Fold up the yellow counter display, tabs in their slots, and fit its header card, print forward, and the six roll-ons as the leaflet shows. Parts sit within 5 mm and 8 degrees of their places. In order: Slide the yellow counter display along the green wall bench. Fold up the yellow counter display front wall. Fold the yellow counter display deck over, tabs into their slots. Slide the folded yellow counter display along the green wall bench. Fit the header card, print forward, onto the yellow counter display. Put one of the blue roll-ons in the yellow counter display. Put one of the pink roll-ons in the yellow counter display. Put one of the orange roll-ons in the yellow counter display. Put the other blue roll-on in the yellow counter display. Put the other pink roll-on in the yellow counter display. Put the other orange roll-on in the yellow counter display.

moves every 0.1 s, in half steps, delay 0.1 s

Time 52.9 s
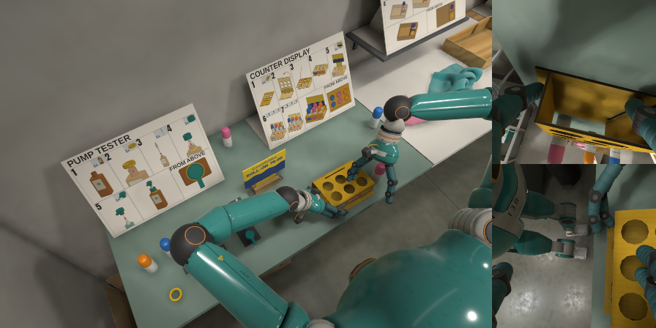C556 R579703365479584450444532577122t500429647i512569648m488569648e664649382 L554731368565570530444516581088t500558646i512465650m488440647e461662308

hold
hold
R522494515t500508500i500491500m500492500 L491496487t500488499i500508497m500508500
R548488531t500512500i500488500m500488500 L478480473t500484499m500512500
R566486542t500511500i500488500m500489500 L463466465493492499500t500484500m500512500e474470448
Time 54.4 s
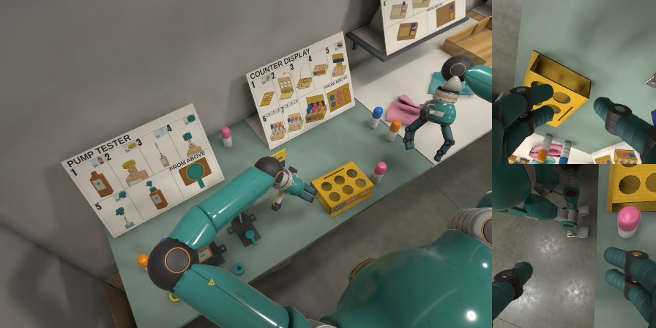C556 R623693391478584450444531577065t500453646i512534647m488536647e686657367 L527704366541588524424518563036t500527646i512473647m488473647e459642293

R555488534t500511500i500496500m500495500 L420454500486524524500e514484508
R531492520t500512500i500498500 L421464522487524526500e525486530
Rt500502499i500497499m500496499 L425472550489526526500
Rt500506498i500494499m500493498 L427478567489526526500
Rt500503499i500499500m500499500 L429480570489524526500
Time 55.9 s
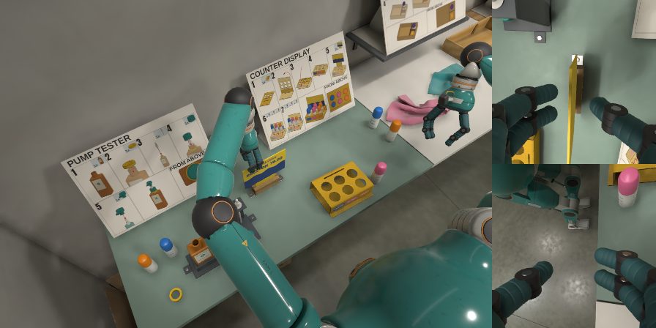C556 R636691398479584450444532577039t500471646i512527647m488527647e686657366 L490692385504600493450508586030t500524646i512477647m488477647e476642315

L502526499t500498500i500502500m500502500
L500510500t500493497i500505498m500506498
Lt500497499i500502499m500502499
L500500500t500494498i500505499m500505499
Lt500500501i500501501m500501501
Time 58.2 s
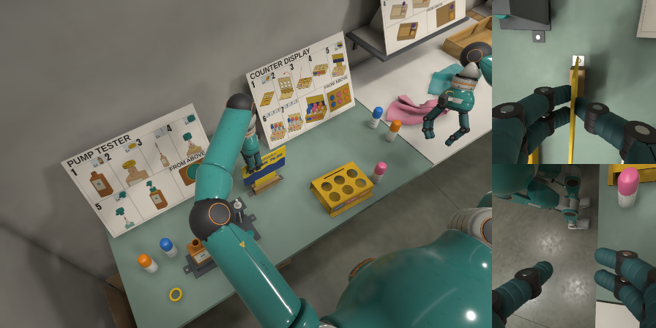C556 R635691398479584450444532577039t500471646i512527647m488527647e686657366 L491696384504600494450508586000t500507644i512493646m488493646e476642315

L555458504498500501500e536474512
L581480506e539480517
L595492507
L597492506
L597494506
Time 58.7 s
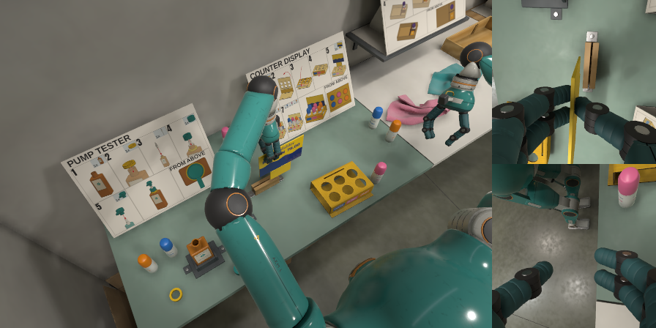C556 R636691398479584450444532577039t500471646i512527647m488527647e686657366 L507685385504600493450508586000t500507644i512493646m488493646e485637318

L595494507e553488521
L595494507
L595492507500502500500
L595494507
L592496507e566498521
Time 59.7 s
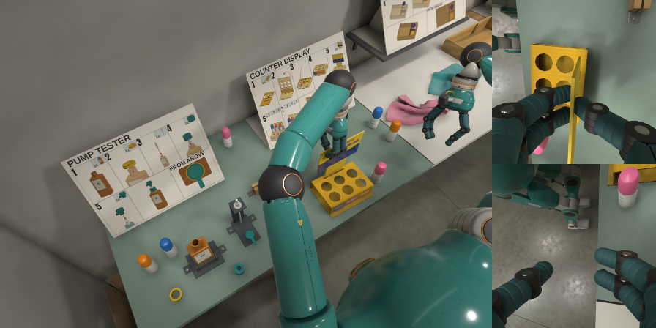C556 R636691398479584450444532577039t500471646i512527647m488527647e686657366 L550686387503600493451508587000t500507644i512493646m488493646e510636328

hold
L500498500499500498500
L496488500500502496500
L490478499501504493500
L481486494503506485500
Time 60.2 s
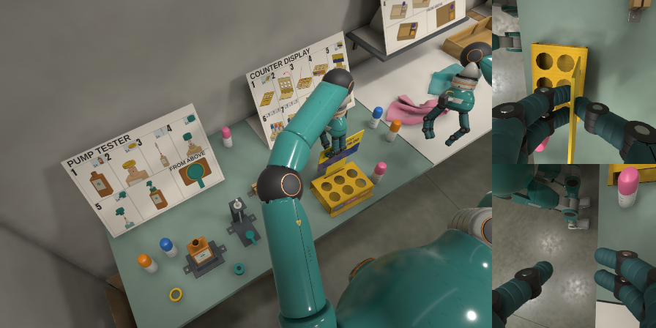C556 R636691398479584450444532577039t500471646i512527647m488527647e686657366 L549684388506600493452509587000t500507644i512493646m488493646e509636328

L475502491504510477500
L478506494502506483500
hold
hold
hold
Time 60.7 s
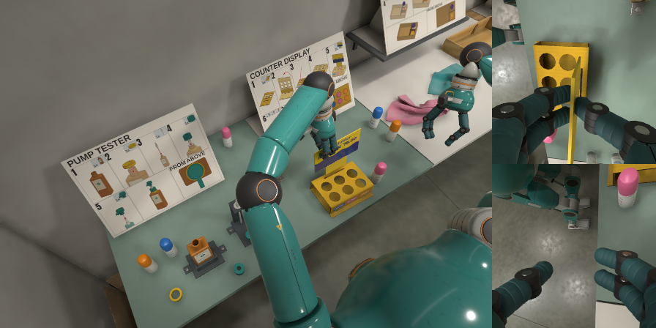C556 R635691398479584450444532577039t500471646i512527647m488527647e686657366 L545684386517598494457513590000t500507644i512493646m488493646e499637326

L508510502498500508500
L515518506496498514500e541496512
L523520508495498516500
L522518506497498515500
L512512505499498510500
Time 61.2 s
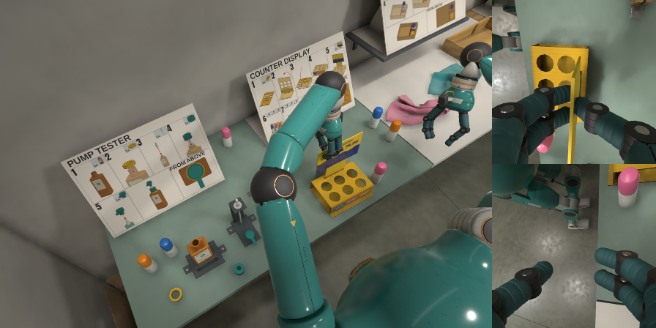C556 R636691398479584450444532577039t500471646i512527647m488527647e686657366 L549687388508599491455511589000t500507644i512493646m488493646e506637328

L503504501
L499500498500500500500t500478487m500520489
L500500500
hold
hold
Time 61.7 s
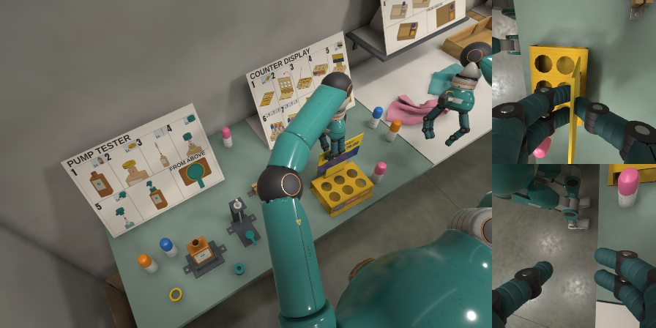C556 R636691398479584450444532577039t500471646i512527647m488527647e686657366 L550688388505599491454510588000t500507644i512493646m488493646e509638329

L497500499498498501500
L495500498
L496504497501498502500
L499510498
L500512500
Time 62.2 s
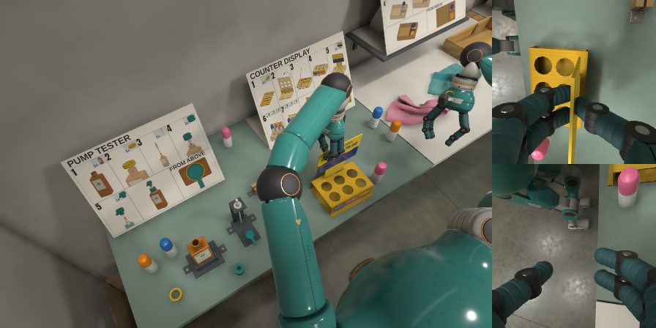C556 R636691398479584450444532577039t500471646i512527647m488527647e686657366 L549689388504599490453510588000t500507644i512493646m488493646e509638329

L500512500
hold
hold
hold
L500516500
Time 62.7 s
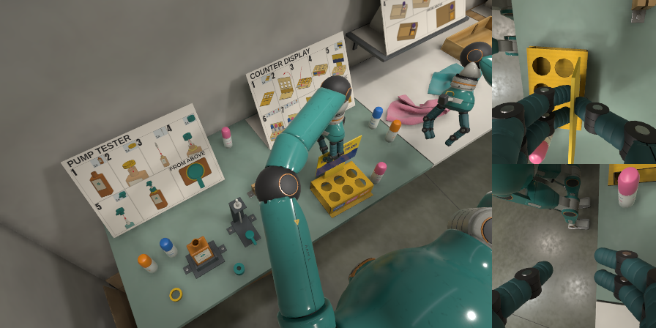C556 R636691398479584450444532577039t500471646i512527647m488527647e686657366 L549691388504599491453510588000t500507644i512493646m488493646e508639329

L500532500
L500538500
L500534500
L500528500e496506502
L500518500
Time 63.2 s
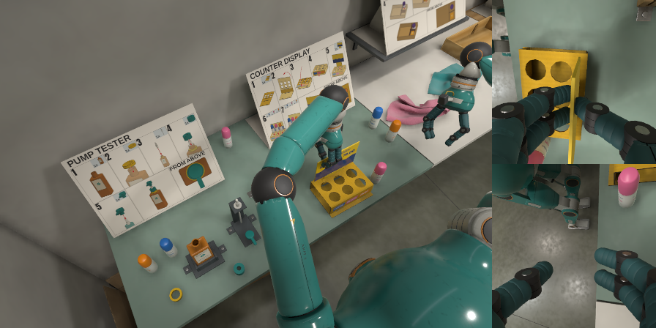C556 R636691398479584450444532577039t500471646i512527647m488527647e686657366 L549699388504599491453510588000t500507644i512493646m488493646e506642330

L502512499
L500510500
hold
L500502500
hold
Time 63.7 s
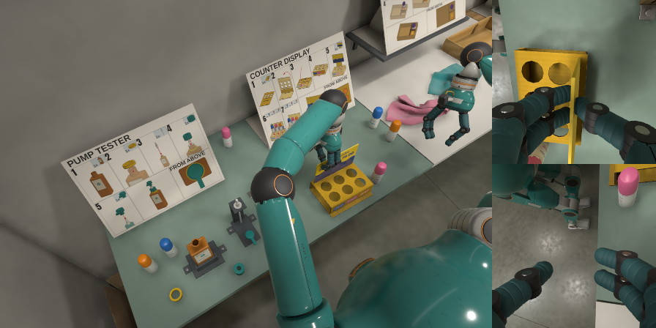C556 R636691398479584450444532577039t500471646i512527647m488527647e686657366 L549702388504599491453510588000t500507644i512493646m488493646e506642331

hold
L502496499
L502492499498500501500
L501494502
L501500502
L498506501
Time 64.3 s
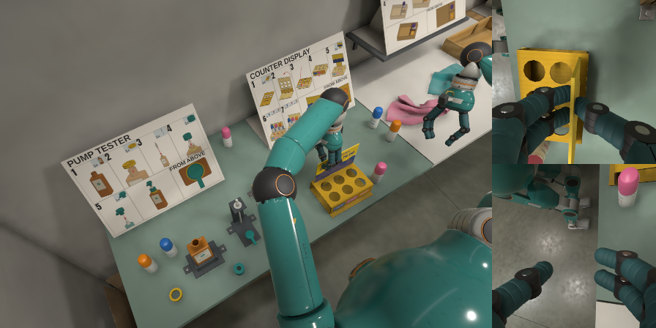C556 R636691398479584450444532577039t500471646i512527647m488527647e686657366 L550701388504599490453510588000t500507644i512493646m488493646e507642331

L498508501
L498508501
L500508500
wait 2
L502504499
L504500498499502503500
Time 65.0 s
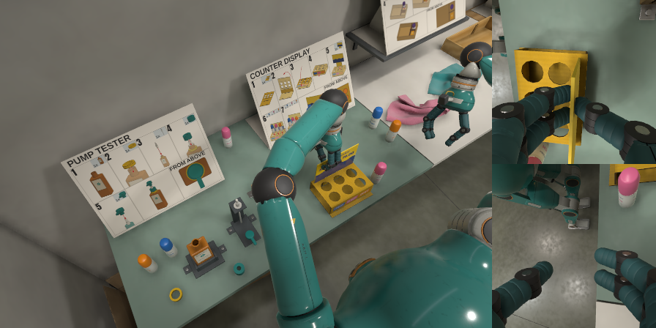C556 R636691398479584450444532577039t500471646i512527647m488527647e686657366 L549702388504599490453510588000t500507644i512493646m488493646e506643331

L503500496
L501502497
L501506497
L500508500
L500512500
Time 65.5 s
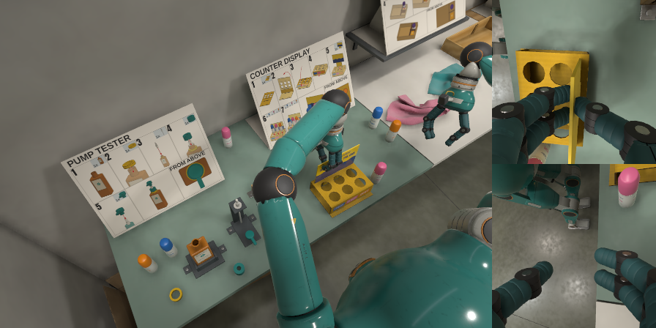C556 R636690398479584450444532577039t500471646i512527647m488527647e686657366 L550702387503600490454510588000t500507644i512493646m488493646e507643331

L500514500
L500514500
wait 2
L500504500
L498496501497500499500
L497496504496500497500
L498498505495500496500
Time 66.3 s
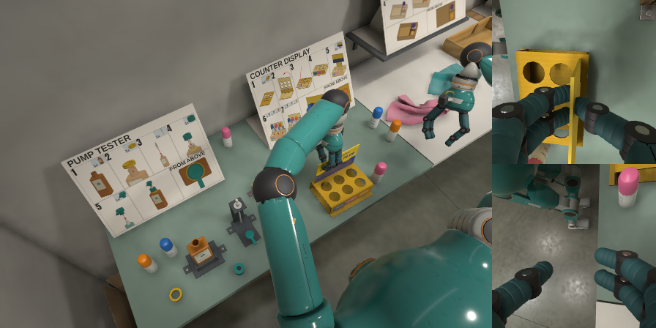C556 R636691398479584450444532577039t500471646i512527647m488527647e686657366 L550702387503599490454510588000t500507644i512493646m488493646e507643331

L499504503
L500508500e505500504
L500510500e504498503
L500514500i500520489m500519490e501502502
hold
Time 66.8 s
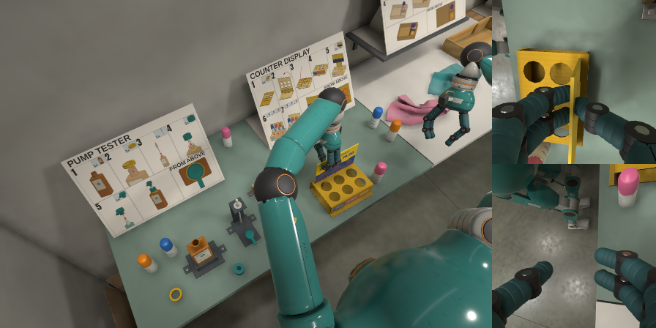C556 R636690398479584450444532577039t500471646i512527647m488527647e686657366 L549702388505599488454513588000t500507644i512493646m488493646e507644332

hold
hold
L503508496504500503500
L504504491507500505500
L502504492506500503500
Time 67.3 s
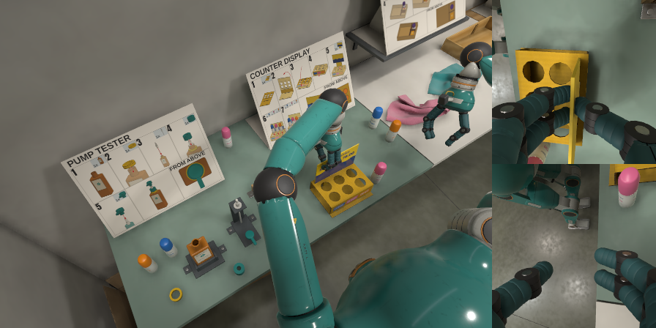C556 R636691398479584450444532577039t500471646i512527647m488527647e686657366 L550702388504599490454511588000t500507644i512493646m488493646e507643331

hold
L500506500501500502500
hold
Lt500484491i500516492m500515493
Lt500494498i500505498m500505498
Lt500501500i500499500m500499500
Lt500502500i500498500m500498500
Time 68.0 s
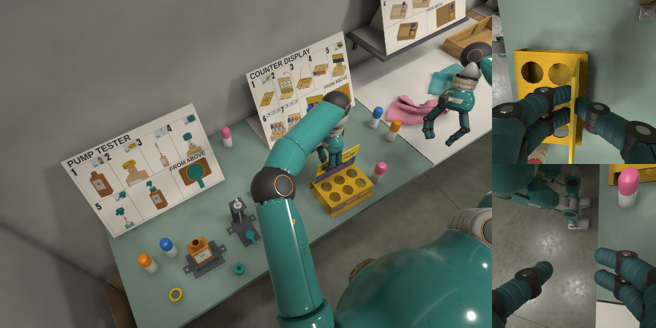C556 R636690398479584450444532577039t500471646i512527647m488527647e686657366 L550702387502600492453508588000t500507644i512493646m488493646e506641330

Lt500503500i500497500m500497500
Lt500504500i500496500m500496500
Lt500513500i500488500m500488500
Lt500514500i500487500m500487500
hold
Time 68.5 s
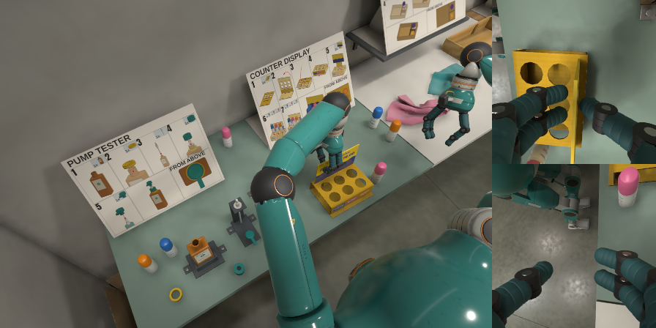C556 R636691398479584450444532577039t500471646i512527647m488527647e686657366 L550703387502600492453508588010t500514645i512486646m488487646e506642330

Lt500506501m500494501
hold
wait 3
L500494500
L497466499
L491440496500498500500
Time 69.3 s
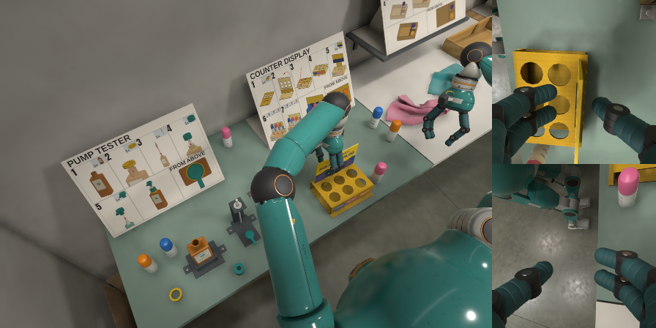C556 R636691398479584450444532577039t500471646i512527647m488527647e686657366 L550702387502600492453508588032t500526646i512476646m488476647e506641330

L463440482502490499500e469464472
L429454466504482498500e434458454
L410466456504478498500e414466442
L408476452503476496500e415476439
L409476454503476496500e421478434
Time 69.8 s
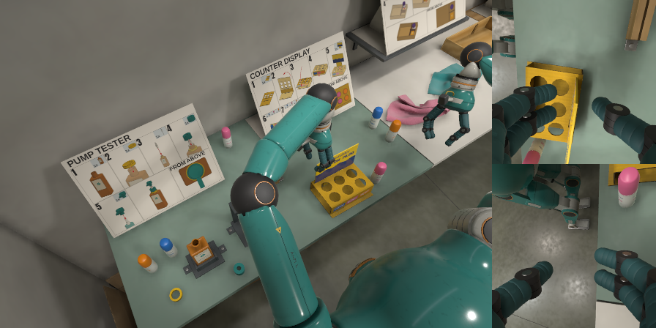C556 R636691398479584450444532577039t500471646i512527647m488527647e686657366 L537689381504600495444506582032t500526646i512476646m488476647e494633321

L409478454504476498500
L406480453502476499500
L407482455502476499500e439496431
L407486455504476498500e444496426
L408490452504476498500e445502425
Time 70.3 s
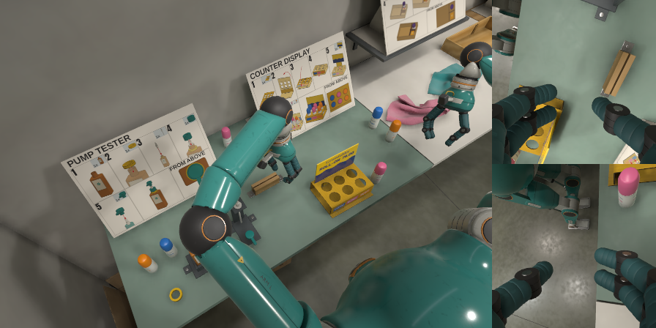C556 R636691398479584450444532577039t500471646i512527647m488527647e686657366 L514684369507600499428506569032t500526646i512476646m488476647e473630302

L408496452503476501500e451508427
L406500453503476501500e455514426
L406500453504476500500e460516426
L406500453504476500500e465518428
L408500452503478501500e465528432
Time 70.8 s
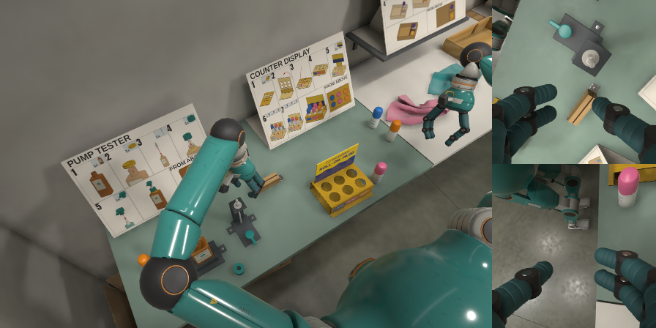C556 R636691398479584450444532577039t500471646i512527647m488527647e686657366 L488682357508600505414504551032t500526646i512476646m488476647e460632281

L406500453503478501500e467536439
L406500453504476500500e474530439
L406504453504474500500e481526440
L409510454504476503500e486524444
L409520454504476503500e487528448
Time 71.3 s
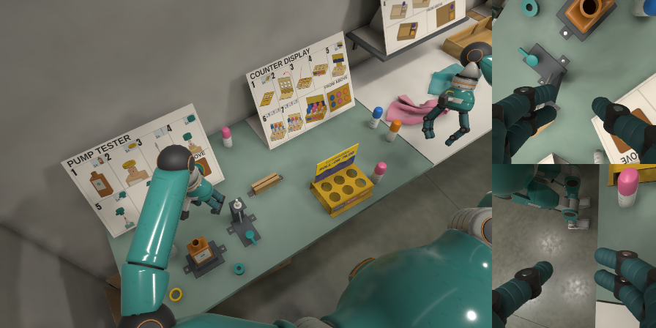C556 R636690398479584450444532577039t500471646i512527647m488527647e686657366 L462682344507599511405503531032t500526646i512476646m488476647e452640263

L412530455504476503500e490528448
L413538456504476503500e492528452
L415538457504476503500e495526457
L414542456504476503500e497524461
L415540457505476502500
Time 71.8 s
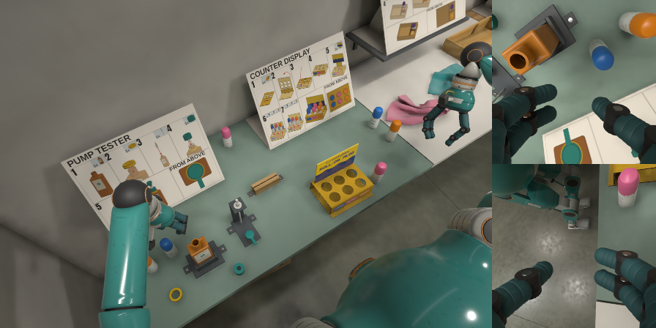C556 R636691398479584450444532577039t500471646i512527647m488527647e686657366 L435691331502599516400501506032t500526646i512476646m488476647e449648250

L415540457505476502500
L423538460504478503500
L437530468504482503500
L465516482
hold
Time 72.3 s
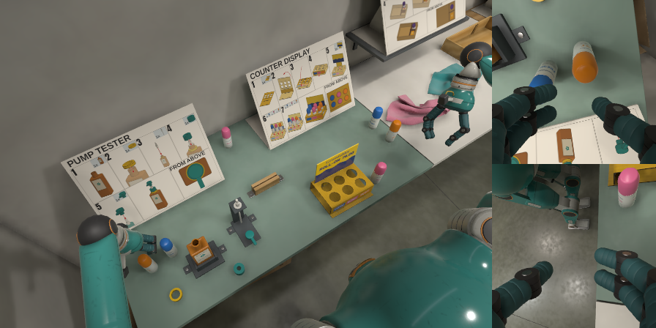C556 R635690398479584450444532577039t500471646i512527647m488527647e686657366 L413701320497598521401500485032t500526646i512476646m488476647e448653242

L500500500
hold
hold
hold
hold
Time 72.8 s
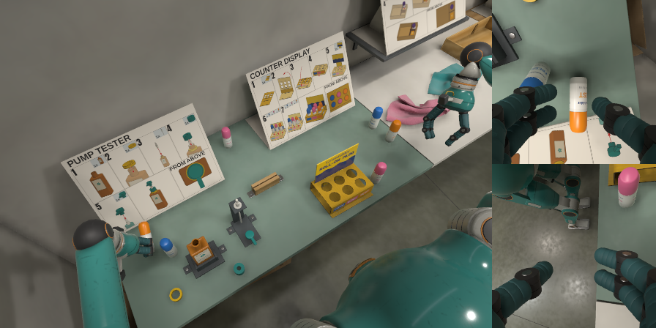C556 R636691398479584450444532577039t500471646i512527647m488527647e686657366 L412702320497598521401500485032t500526646i512476646m488476647e448653242

hold
L494500515500484500500t500503500i500496501m500497500
L490498528500468500500
L490498535498464501500i500497500
L489500534498464501500
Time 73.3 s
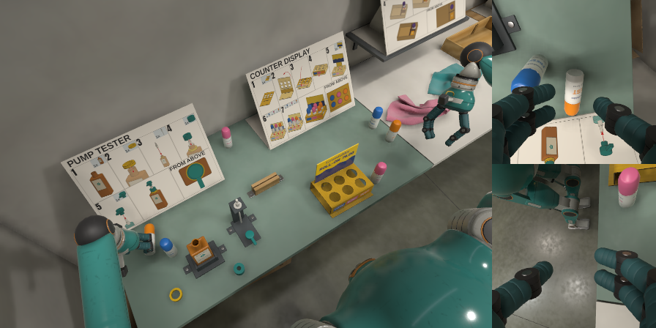C556 R636690398479584450444532577039t500471646i512527647m488527647e686657366 L411701323494598520404500473037t500528646i512474647m488474647e448653245

L490500533500462500500
L490498533500462500500e501486536
L489498534500464500500e501484540
L489498534501464502500
L489500534501464502500
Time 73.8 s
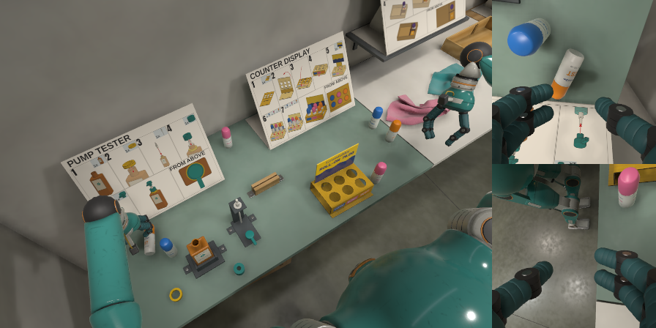C556 R636690398479584450444532577039t500471646i512527647m488527647e686657366 L408701332488598517419500442039t500529646i512473646m488473647e448649255

L489500531500466500500
L494498519500478500500
hold
L500500500
L500500500
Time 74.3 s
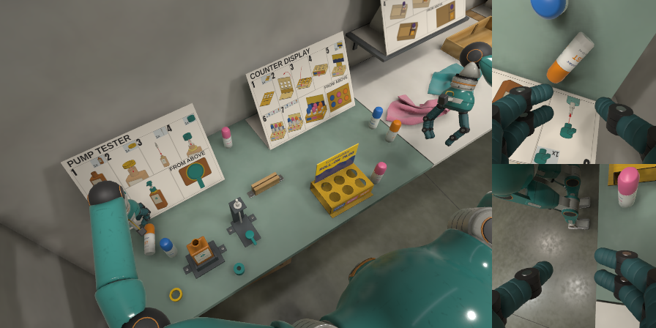C556 R636691398479584450444532577039t500471646i512527647m488527647e686657366 L406701338484598513435500424039t500529646i512473646m488473647e448648263

L502500504500502500500
L514500517500514500500
L529500532500526500500
L534500538500530500500
L535500540500530500500
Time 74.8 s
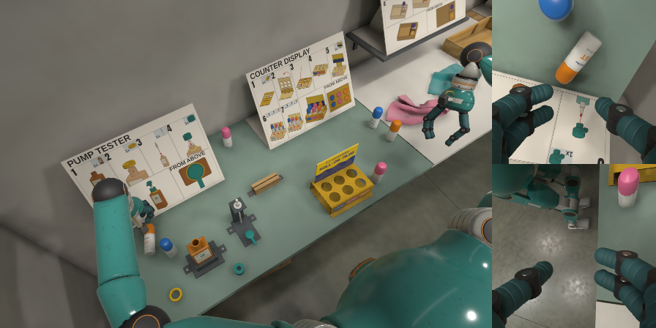C556 R636691398479584450444532577039t500471646i512527647m488527647e686657366 L408701340485598515430500429039t500529646i512473646m488473647e448648265

L535500540500532500500e506490524
L533502536500530500500e505492522
L520500523500518500500
hold
hold
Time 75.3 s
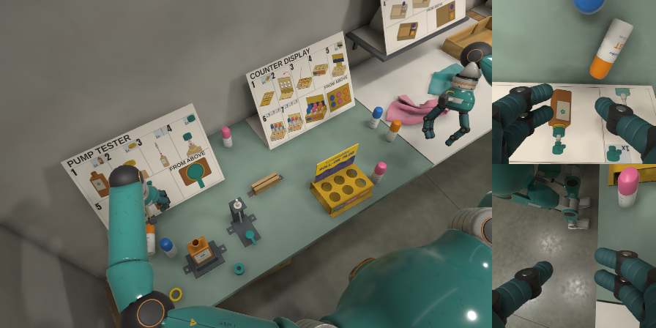C556 R636691398479584450444532577039t500471646i512527647m488527647e686657366 L418701351489598518413499451039t500529646i512473646m488473647e449647270

hold
L513498474500486500500
L525500450500474500500
L528500439500470500500
L530502438500468500500
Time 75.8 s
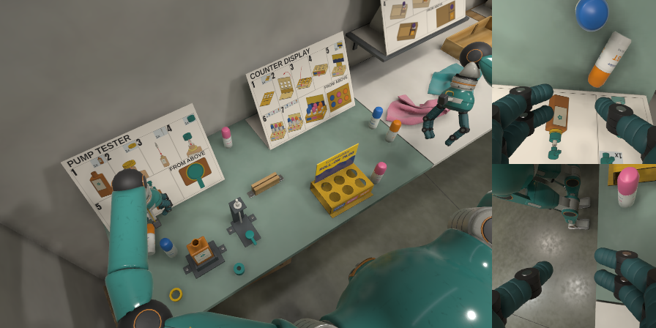C556 R636691398479584450444532577039t500471646i512527647m488527647e686657366 L420701346488598517418499443039t500529646i512473646m488473647e448647264

L529502441500468500500
L526500447500472500500
L517500468499482498500
L506500490
hold
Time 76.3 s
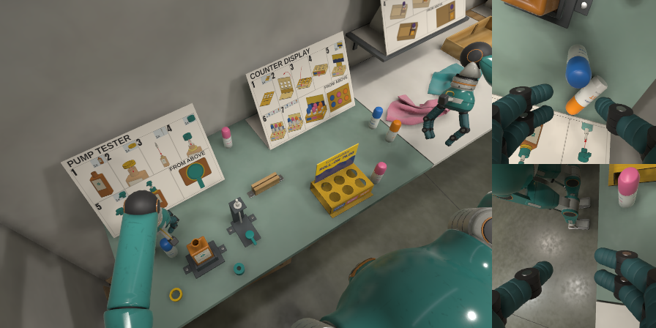C556 R636690398479584450444532577039t500471646i512527647m488527647e686657366 L427701331484598514435500424039t500529646i512473646m488473647e448649250

hold
L494532494500502500500
L489562488
L491566491
L496550497
